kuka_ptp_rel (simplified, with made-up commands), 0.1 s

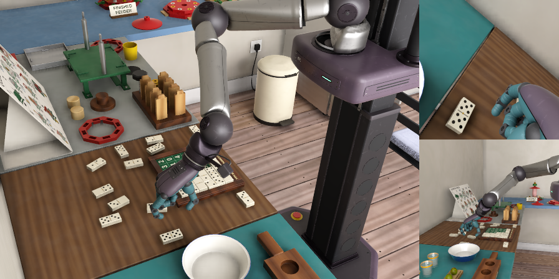R joints 34 101 67 96 36 -59 -95, 588 120 44, -1 0 -100, 100 -1 -1, 38, tips 15 10 114, 15 83 115, 6 44 74, -10 40 66, -21 39 59. Torso joints 812. Base. Camera 910 896 869, -38 -72 -58, -89 45 3

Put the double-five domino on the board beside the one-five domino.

PTP_REL {A1 -1.85, A2 0.49, A3 0.06, A4 -2.17, A5 0.18, A6 0.45, A7 0.09}
